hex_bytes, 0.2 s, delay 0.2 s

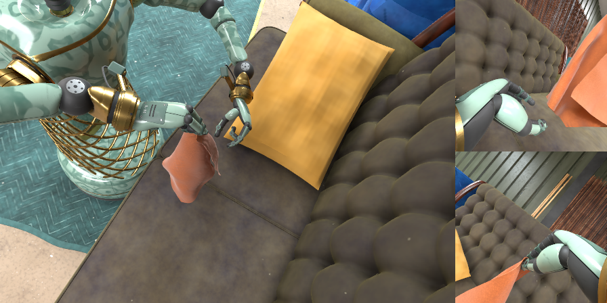R 10 499 260, 60 80 3, 78 -59 -21, 0, tips 12 36 105, 14 46 106, 5 38 53. L 79 735 363, -63 36 -69, -69 14 71, 19, tips 13 -18 104, 13 -62 105, 5 -37 62. Camera 1317, 11 91 41, 99 -12 0

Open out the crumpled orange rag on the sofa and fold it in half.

800800800800800800FFB80080080080080080080080080091280E86F7A27F882FBE57F589D8287EC76C827804806819
